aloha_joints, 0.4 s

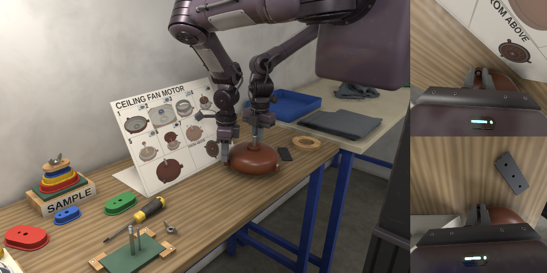R joints 72 31 -111 86 -58 -14 48, 441 -148 51, 1 0 -100, -99 -10 -1, 8. L joints 79 8 -124 78 -53 -3 18, 443 30 53, 0 0 -100, 59 -81 0, 17. Torso joints 924. Base. Camera -214 796 577, 64 -65 -41, -71 -70 1
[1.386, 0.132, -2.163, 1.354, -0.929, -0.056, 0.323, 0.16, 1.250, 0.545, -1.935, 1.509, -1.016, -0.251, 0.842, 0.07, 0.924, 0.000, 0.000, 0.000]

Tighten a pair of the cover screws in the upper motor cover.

[1.320, 0.178, -2.054, 1.351, -1.002, -0.137, 0.688, 0.11, 1.322, 0.513, -2.041, 1.510, -0.959, -0.188, 0.459, 0.21, 0.924, 0.000, 0.000, 0.000]
